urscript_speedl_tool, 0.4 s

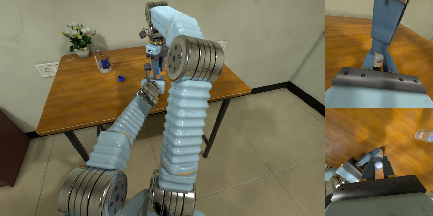R -19 384 621, -1 100 0, 55 0 83, 25. L -20 427 622, 18 26 95, 98 0 -19, 28. Camera 1161, 0 71 71, 100 0 0

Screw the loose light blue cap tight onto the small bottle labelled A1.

speedl(in_tool([0.001, 0.001, -0.002, 0.00, 0.00, 0.73]), a=5) # right
rq_move(255) # right
speedl(in_tool([0.000, 0.000, 0.000, 0.00, 0.00, 0.00]), a=5) # left
rq_move(255) # left
